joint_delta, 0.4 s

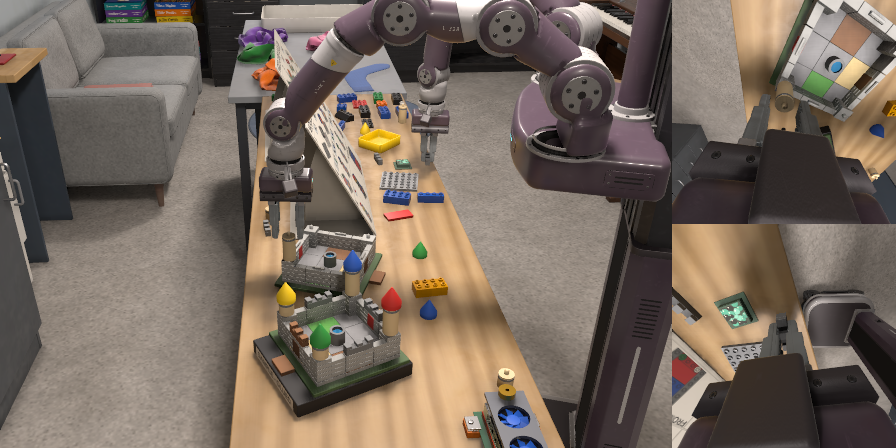R joints 29 44 37 92 0 7 50, 362 -357 44, 1 0 -100, -98 -17 -1, 12. L joints 8 52 22 67 0 39 -86, 544 255 123, 1 0 -100, -98 -22 -1, 36. Torso joints 805. Base. Camera 154 1337 770, 23 -84 -48, -97 -26 0

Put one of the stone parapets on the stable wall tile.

R424395507593472513557489 L561436485529498555459498 B500500500
